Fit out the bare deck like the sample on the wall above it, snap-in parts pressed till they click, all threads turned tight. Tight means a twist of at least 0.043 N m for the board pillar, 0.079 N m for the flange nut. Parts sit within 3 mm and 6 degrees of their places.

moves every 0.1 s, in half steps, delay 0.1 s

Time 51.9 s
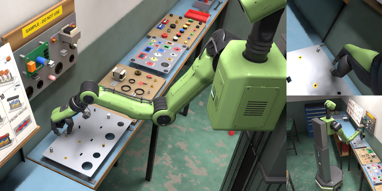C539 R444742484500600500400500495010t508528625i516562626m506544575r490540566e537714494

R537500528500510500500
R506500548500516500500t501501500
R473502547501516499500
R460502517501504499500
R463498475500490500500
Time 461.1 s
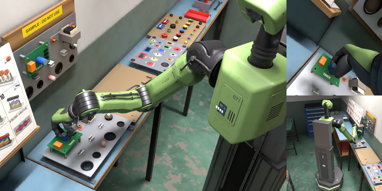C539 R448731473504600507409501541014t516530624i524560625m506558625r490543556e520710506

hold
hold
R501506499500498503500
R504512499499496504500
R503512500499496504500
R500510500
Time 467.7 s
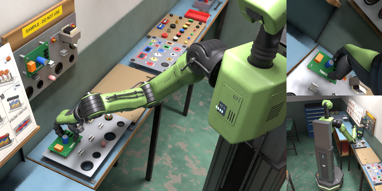C539 R450736476500600508408497540044t516517625i524576625m506576626r490540566e524710512

R486494469494498497500
R489496475t499505500i500495500m500494500
Rt500505500i500495500m500496500
Rt500503499i500498499m500498499
Rt501514497i499493499m500493498r500500498
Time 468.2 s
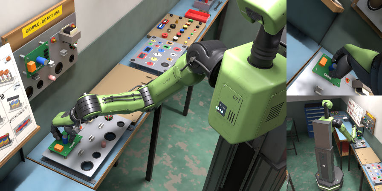C539 R448735472502600505408499539031t515523625i524569626m506569626r490540566e522711507

Rt500504499i500498499m500498499r500500501
Rt501510498i499494499m500495499r500500499
Rt499495501i501498501m500497501r500500501
hold
Ri501498501m500497501r500500501
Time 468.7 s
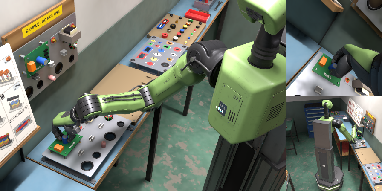C539 R448735472502600505408499539020t515528624i523563625m506563625r490540565e522711507

Ri500495500m500496500
Rt500499500i500494500m500495500
Ri500495500m500501500
Rt501505499i499498499m500498499
Rt501514497i498495497m500494497r500500498
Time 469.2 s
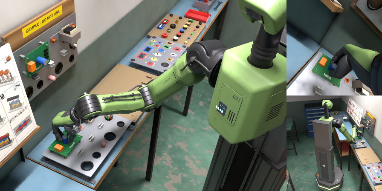C539 R447735472501600505408499539021t515525624i524559626m506561626r490540566e522711507

Rt502522494i498491496m499490495r500500497
Rt502520494i498489496m499489495
Rt501513497i499492498m499492497r500500497
Rr500500497
hold
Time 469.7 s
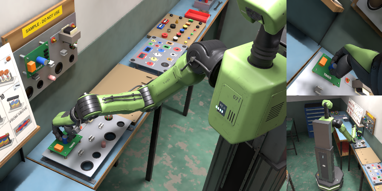C539 R448735472502600505408499539014t515530624i524559625m506560625r490540562e522711507

Rr500500497
hold
Rr500501497
hold
R500498500
Rr500501498
hold
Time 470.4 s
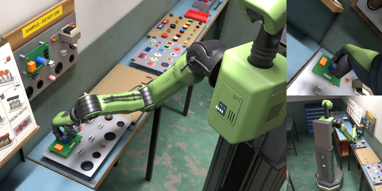C539 R447735472502600505408499539014t515530624i524559625m506559625r490541557e522711507

hold
Rr500501499
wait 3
R500496500
R499496499
Rt500514496i498492497
Rt501517494m500492496
Rt501520493i498491496m500491495
R500496500t501521493i498490496m500490495
hold
Rm500491496
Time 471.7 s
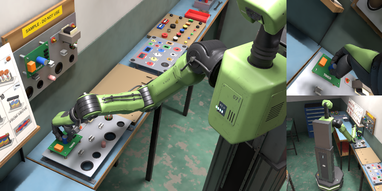C539 R447735472502600505408499539014t515529624i524558625m506559625r490543555e522711507

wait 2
Rt500511497i499495498m500495498
Rt499500500i500499500m499500500
Rt500499500i500502500m500501500
Rt500498500i500503500m500503500
Rt500497500i500504500m500504500
Rt500493500i500510500m500510500r500499503
Rt500488500i500515500m500514500r500499505
Rt500493500r500499505
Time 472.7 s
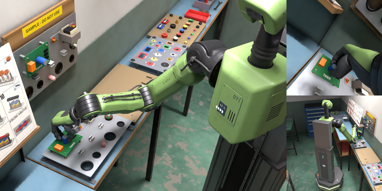C539 R447734472501600505408499539024t515525624i524563625m506564625r490542556e522711507

Rr500499506
Rr500499505
Rr500499505
hold
hold
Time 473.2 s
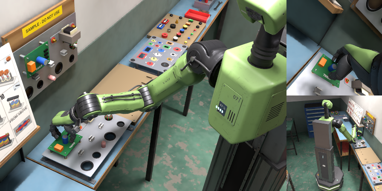C539 R447734472501600505408499539043t515517624i524576625m506576625r490541564e522711507

hold
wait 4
R500488500500502500500
R500464500500506500500
R513448493
R537446483499498504500
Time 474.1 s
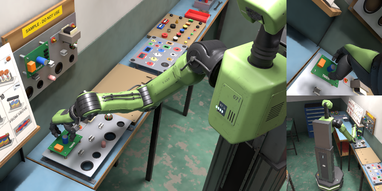C539 R447731472501600505409499541043t515517624i524576625m506576625r490540566e520710507

R563456473494488509500
R585468466493480510500
R583478467492478509500
R565484471492482506500
R541492479493490501500
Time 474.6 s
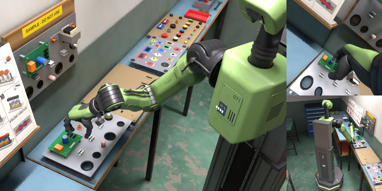C539 R464720465494600500405494530043t515517624i524576625m506576625r490540566e526712510

R518498490
R504500496
hold
hold
hold
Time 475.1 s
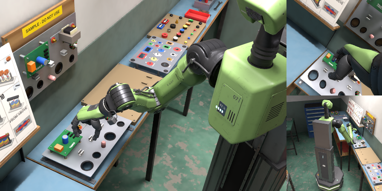C539 R469719462493600497404494526043t515517624i524576625m506576625r490540566e529714509

hold
hold
hold
hold
hold
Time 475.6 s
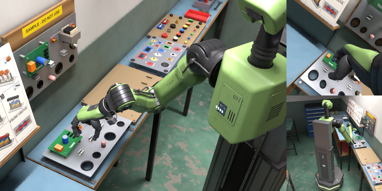C539 R469719462493600497404494526043t515517624i524576625m506576625r490540566e529714509

hold
hold
hold
hold
hold
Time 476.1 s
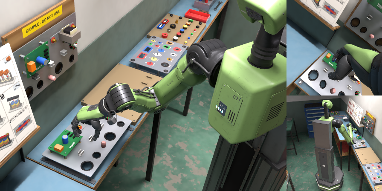C539 R469719462493600497404494526043t515517624i524576625m506576625r490540566e529714509

done
